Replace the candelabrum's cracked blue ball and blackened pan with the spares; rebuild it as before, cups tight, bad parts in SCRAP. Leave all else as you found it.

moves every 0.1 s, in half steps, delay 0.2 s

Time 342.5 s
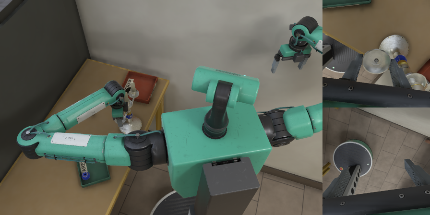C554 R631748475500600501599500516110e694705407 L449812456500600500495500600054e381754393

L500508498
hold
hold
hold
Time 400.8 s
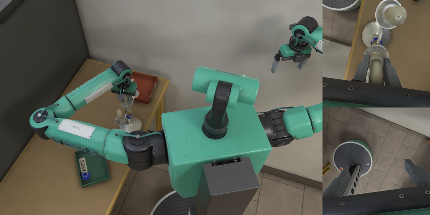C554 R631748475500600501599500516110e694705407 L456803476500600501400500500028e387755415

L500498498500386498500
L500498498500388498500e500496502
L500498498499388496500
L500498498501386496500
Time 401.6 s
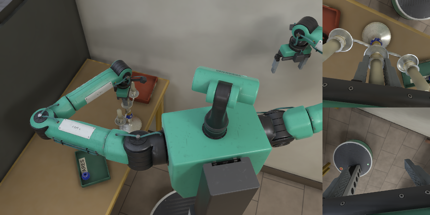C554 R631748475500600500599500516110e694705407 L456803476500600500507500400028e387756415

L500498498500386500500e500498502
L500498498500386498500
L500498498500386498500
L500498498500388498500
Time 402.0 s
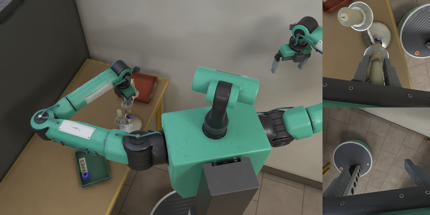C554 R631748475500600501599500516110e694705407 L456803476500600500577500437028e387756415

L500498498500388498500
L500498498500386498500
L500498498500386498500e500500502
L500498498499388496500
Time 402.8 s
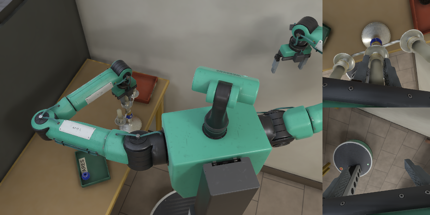C554 R631748475500600501599500516110e694705407 L456803476500600500558500581028e387758415

L500498498502390498500
L500498498502402498500
L500498498502422498500
L500498498502456500500
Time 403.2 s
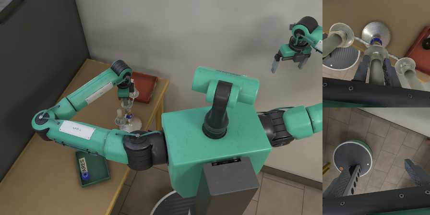C554 R631748475500600501599500516110e694705407 L456803476500600500482500598028e387759415

L500498498502484500500
hold
hold
L500498498500530500510e501490504
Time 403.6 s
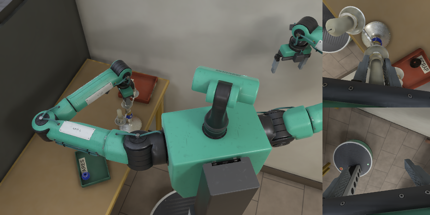C554 R631748475500600501599500516110e694705407 L456803476500600500456500590028e387760415

L500498498502562500508
L500498498502588500500
L500500498502604502500
L500500498500610502500
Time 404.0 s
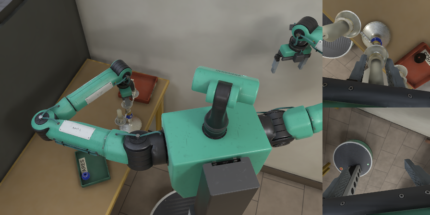C554 R631748475500600501599500516110e694705407 L456802476500600500483500599036e387758415

L500500498500612502500
L500498498500612500500
L500498498502612500500e500492500
L500498498502612502500
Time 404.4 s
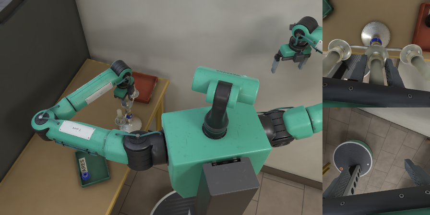C554 R631748475500600501599500516110e694705407 L456803476500600500559500581036e387758415

L500498498502614502500
L502498498500614500500
L500498498500612500500
L500500498500612502500
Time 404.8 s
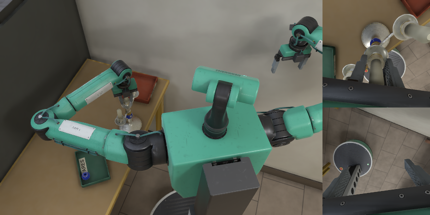C554 R631748475500600501599500516110e694705407 L456803476500600501599500511036e387757415

L500500498502614502500e500492502
L500498498502612500500
L500498498500612500500
L499498496500612502500
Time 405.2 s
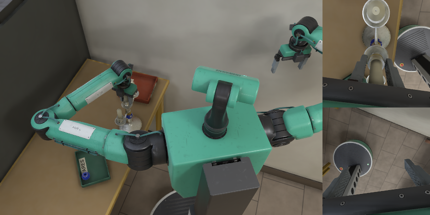C554 R631748475500600500599500516110e694705407 L456803477500600501576500435036e387756415

L500498498500614502500
L500498498500612500500
L500500498500614500500e498492500
L500500498502612502500
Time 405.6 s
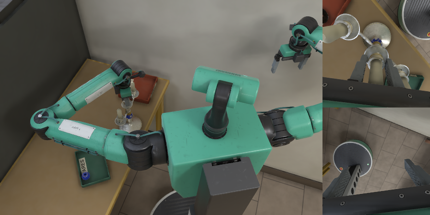C554 R631748475500600501599500516110e694705407 L456803477500600500505500400036e387756415

L500498498502612502500
L500498498500614500500
L500498498500614500500
L500498498500612502500
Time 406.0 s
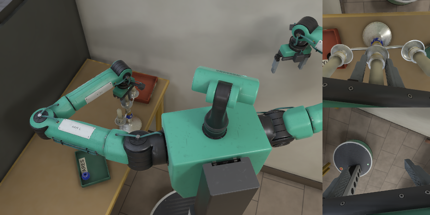C554 R631748475500600501599500516110e694705407 L456803476500600501431501428036e387755415

L500498498500612502500e501494504
L500498498500614502500
L500498498502610500500
L500500498502596500500
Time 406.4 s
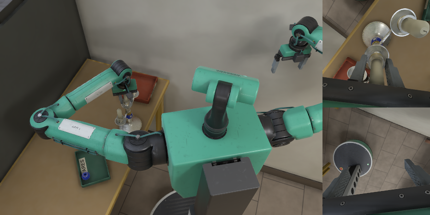C554 R631748475500600500599500516110e694705407 L456803477500600500400500502036e387754415

L500500498500572502464
L500498498500516502500
L500498498500458500500
L500498498500416498500e500496500
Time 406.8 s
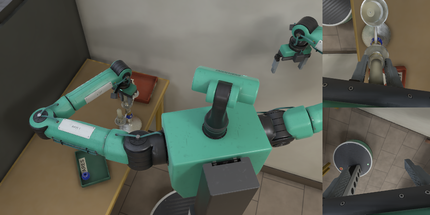C554 R631748475500600501599500516110e694705407 L456803476500600500419500558028e387755415

L500498498500396498500
L500498498500388498500
L500498498500386498500
L502498498500386498500
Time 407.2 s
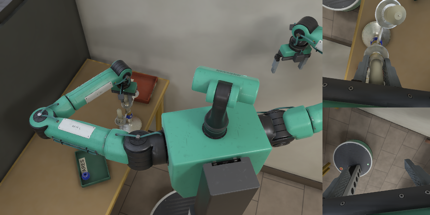C554 R631748475500600501599500516110e694705407 L456803476500600500400500501028e387755415

L502498498500388498500
L502498498499388496500e500498500
L502498498501388496500
L502498498502388498500
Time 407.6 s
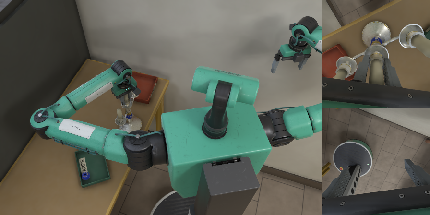C554 R631748475500600501599500516110e694705407 L456803476499600500431499427028e387755415

L502498498502386498500
L502498498502386498500
L502498498502386498500
L502498500502388498500e500498500
